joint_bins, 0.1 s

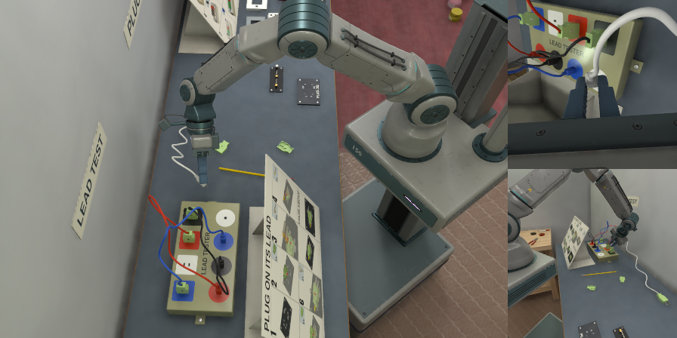R joints 30 48 -16 97 61 61 -58, 545 -243 144, 36 51 -78, -33 -72 -61, 13. Torso joints 598. Base. Camera 844 381 1238, -32 -44 -84, -80 60 -1

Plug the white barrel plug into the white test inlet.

128 126 131 132 129 122 112 0 128 128 128 128
